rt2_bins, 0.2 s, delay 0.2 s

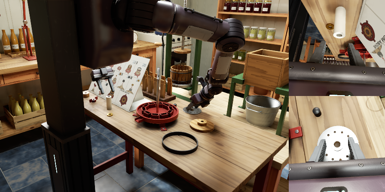R 551 -132 22, 16 62 -77, 97 -25 0, 48. L 249 204 108, -16 -63 -76, 97 -25 0, 48. Base. Camera -487 -757 564, 67 64 -38, 69 -73 1

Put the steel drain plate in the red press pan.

0 128 128 128 128 128 128 255 128 128 128 128 128 128 143 128 128 128
